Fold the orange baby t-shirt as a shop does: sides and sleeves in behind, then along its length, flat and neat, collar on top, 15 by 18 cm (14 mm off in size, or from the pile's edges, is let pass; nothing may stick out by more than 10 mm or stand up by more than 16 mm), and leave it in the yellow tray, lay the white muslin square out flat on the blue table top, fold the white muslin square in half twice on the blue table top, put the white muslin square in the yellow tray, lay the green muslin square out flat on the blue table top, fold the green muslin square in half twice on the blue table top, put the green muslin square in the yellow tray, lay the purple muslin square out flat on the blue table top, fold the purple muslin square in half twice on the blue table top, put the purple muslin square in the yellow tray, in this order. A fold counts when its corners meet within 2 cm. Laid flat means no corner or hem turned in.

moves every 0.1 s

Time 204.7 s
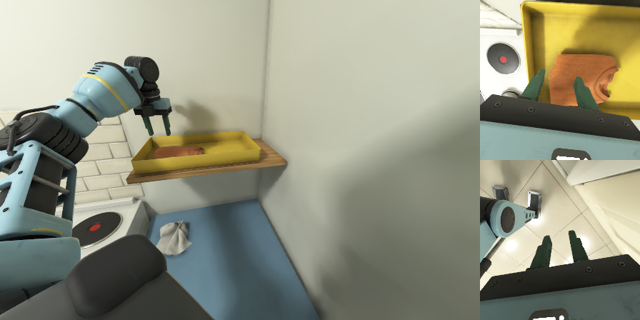C526 R565732197500600500596500472032e576620146 L424544400497599517600501508053e402527328 E536526

L504500502501488497500
L504500502501488497500
L504500502500487497500
L505500503500486498500
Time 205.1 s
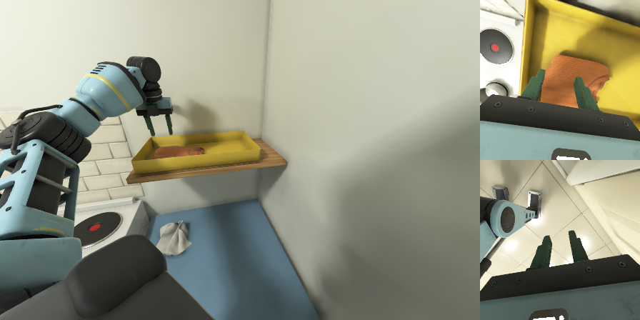C526 R565732197500600500596500472032e576620146 L426544401498599517596497527053e403527328 E536526

L505501503501486498500e502496500
L505501502501486497500
L504500502500486497500
L504500503500485498500
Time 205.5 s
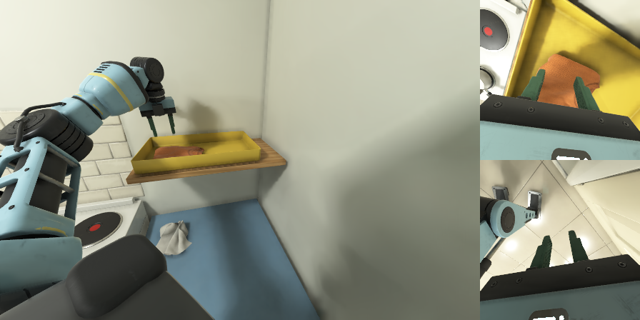C526 R565732197500600500596500472032e576620146 L428544402498599517588494547053e405526329 E536526

L505500503500485498500
L505501503500485498500
L505501502500484497497
L504501502500484497500
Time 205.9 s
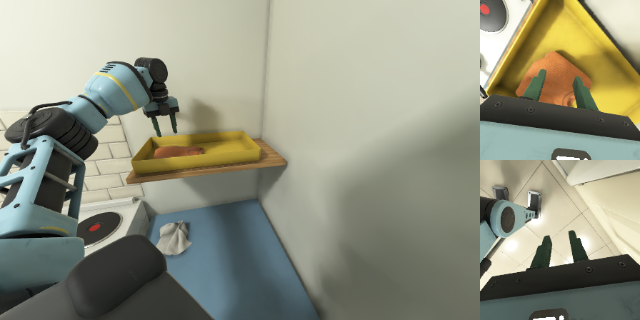C526 R565732197500600500596500472032e575620146 L430544403498599516574491566050e407525330 E536526

L504500503499484498500
L505500503499484499500
L505501503499484499500
L504501502499484498500
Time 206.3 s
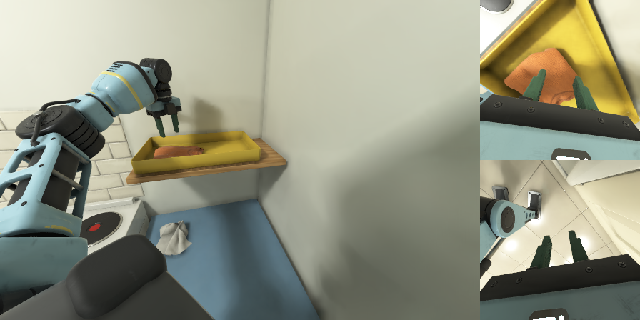C526 R565732197500600500596500472032e575620146 L431544404497599514559490581050e410524331 E536526

L504501502499484498500e508494503
L504501502499484498500
L505501503499483499497
L505503503498482499500
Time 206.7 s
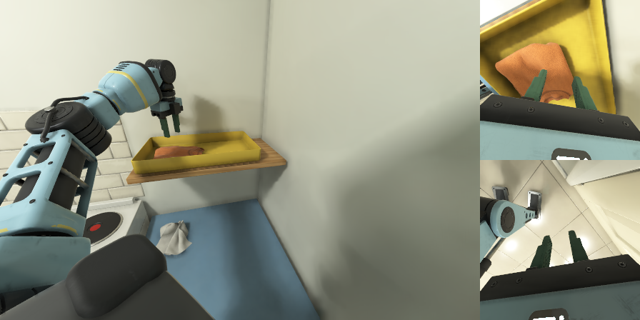C526 R565732197500600500596500472032e576620146 L433545405496599511537491593047e414523333 E536526

L504503503498482498500
L504504503499483498500
L503504502499484498500
L504505502499485498500
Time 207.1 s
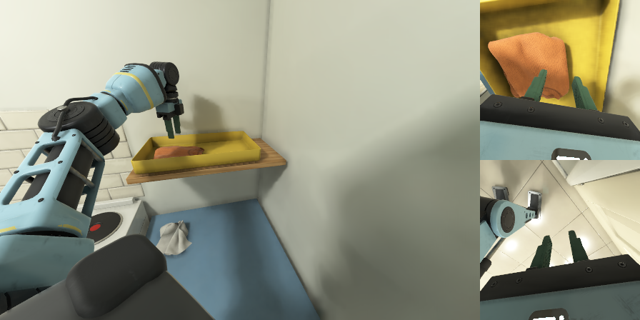C526 R565732197500600500596500472032e576620146 L435546406497600508512492599047e417523334 E536526

L504505502499485499500
L503506503498487499500
L503506503498488498500
L503506502499490498500
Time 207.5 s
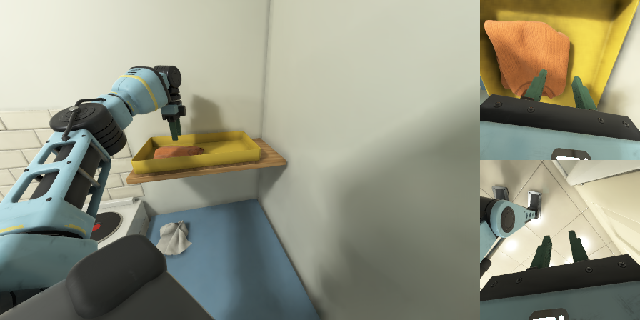C526 R565732197500600500596500472032e575620146 L437549407498600505491495599047e421523336 E536526

L502506502500492499500
L501506502500493499500
L502507502499494499500
L502509502499496499500
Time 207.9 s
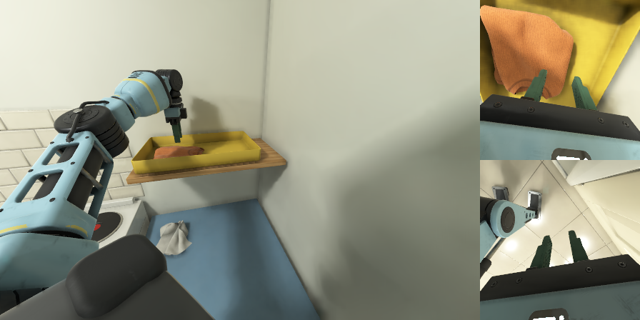C526 R565732197500600500596500472032e576620146 L438552408499600503479497598047e421525337 E536526

L501511502499497499500
L500513501499498499500
L500516501498498500500e498504499
L500516501498499500500
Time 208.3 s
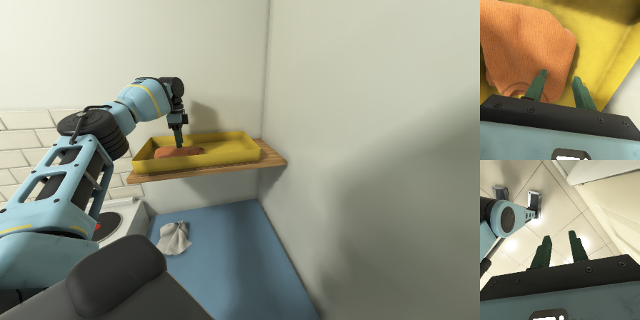C526 R565732197500600500596500472032e576620146 L438558409500600501476499597047e421527337 E536526

L501514501
L500509500499499500500
hold
hold
hold
